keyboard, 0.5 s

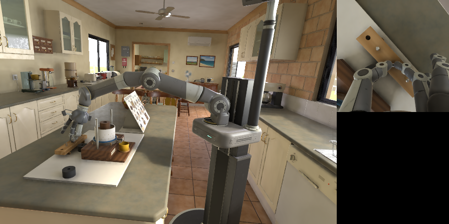R -540 451 1050, -28 94 -19, -66 -5 75, 3, tips 0 -14 175, 30 103 173, 0 13 178, -30 103 172. Base. Camera 1426, 1 24 97, 100 -5 0

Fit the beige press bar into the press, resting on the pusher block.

> d20 r90 s2 x3 index 0 -5 1 ring 0 -5 3
